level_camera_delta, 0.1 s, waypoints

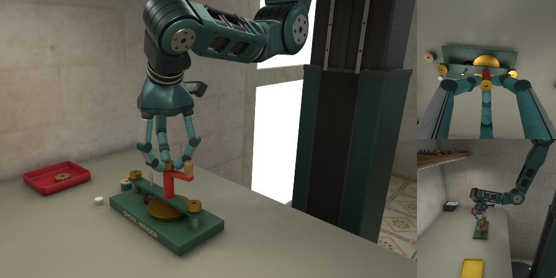R -74 211 523, 0 100 0, 34 0 -94, 20, tips 0 -19 152, 16 9 151, -16 9 151. Base. Camera 340, 0 31 95, 100 0 0

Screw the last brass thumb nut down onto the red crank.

R500500501500500500486t500503498i496498498m504497498 B500500500
